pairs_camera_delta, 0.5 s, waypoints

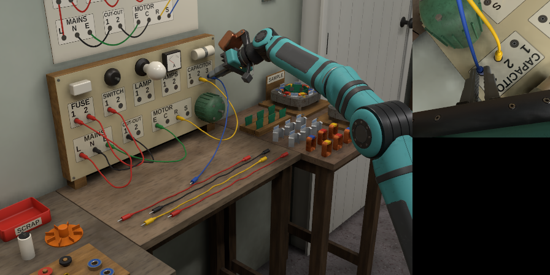R 27 -212 1700, -76 35 54, -63 -18 -76, 10. Base. Camera 723, -3 -91 -41

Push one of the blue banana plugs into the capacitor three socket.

position x=-2 y=+0 z=+3 rotation rx=+0.0 ry=-0.3 rz=-0.1 grip=-10 | base forward=+0 left=+0 turn_left=+0.0
